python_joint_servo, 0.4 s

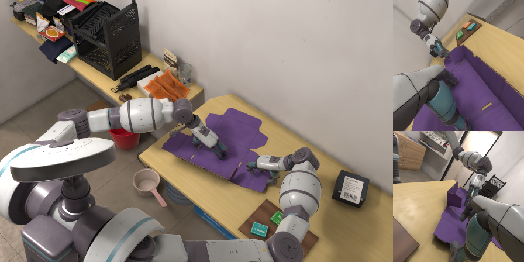R joints 71 44 -65 65 117 -77 -88, 732 -271 931, -2 18 -98, -11 98 18, 39, tips 23 16 142, 23 96 141, 8 54 93. L joints 66 30 -64 88 73 -57 -42, 728 -8 922, 21 2 -98, -11 99 -1, 110, tips 22 5 154, 30 -124 155, 6 -125 155. Torso joints 550. Base. Camera -293 -599 2486, 53 34 -77, 57 -82 3
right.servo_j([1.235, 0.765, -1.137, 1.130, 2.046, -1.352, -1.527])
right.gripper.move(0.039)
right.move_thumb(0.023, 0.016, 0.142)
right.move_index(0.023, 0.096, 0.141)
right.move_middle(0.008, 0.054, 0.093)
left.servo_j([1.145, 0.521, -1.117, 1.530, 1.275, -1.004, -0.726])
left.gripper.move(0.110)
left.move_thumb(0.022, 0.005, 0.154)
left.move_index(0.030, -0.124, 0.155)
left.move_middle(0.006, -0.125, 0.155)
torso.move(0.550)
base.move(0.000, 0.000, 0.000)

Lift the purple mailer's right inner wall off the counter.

right.servo_j([1.308, 0.779, -1.156, 1.255, 2.059, -1.333, -1.384])
right.gripper.move(0.032)
right.move_thumb(0.023, 0.023, 0.139)
right.move_middle(0.008, 0.054, 0.092)
left.servo_j([1.158, 0.506, -1.146, 1.512, 1.240, -1.033, -0.714])
left.gripper.move(0.095)
left.move_thumb(0.024, 0.004, 0.153)
left.move_index(0.035, -0.117, 0.156)
left.move_middle(0.006, -0.125, 0.154)
torso.move(0.549)
